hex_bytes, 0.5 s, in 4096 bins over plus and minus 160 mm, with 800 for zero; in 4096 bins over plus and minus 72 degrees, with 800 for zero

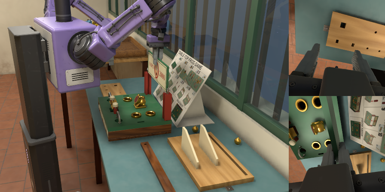R 62 367 1293, -1 100 0, 96 1 27, 12. L -205 482 1699, 0 100 0, 32 0 -95, 69. Base. Camera 653, 0 38 92, 100 0 0

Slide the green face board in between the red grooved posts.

7FF80086780E7FD800FEA800800800800800800442800800800
